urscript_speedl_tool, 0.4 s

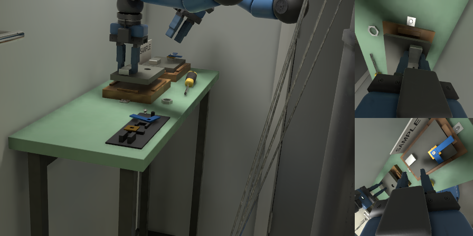R 6 241 1561, -46 88 -12, 65 43 63, 35. L -120 299 1303, 0 100 0, -97 0 26, 29. Base. Camera 376, 2 32 95, 100 -6 0

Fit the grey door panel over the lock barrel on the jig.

speedl(in_tool([0.000, 0.000, 0.000, 0.00, 0.00, 0.00]), a=5) # right
rq_move(160) # right
speedl(in_tool([-0.001, -0.005, 0.000, 0.00, 0.00, 0.00]), a=5) # left
rq_move(199) # left
set_base([0.000, 0.000, 0.000])
